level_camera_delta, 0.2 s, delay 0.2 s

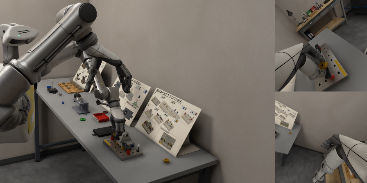R -79 274 871, 0 100 0, 97 0 23, 104, tips 9 -10 133, 25 112 135, 7 113 135, -11 113 131. L -70 740 1495, 1 100 0, -53 1 85, 21, tips 16 -32 134, 26 -71 135, 7 -69 135, -11 -45 62. Base. Camera 815, 2 31 95, 100 -7 0

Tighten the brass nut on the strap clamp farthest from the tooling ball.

R500499503t500500500 L498500500500530501485t501486496i499508498m500506498r499498498 B500500500
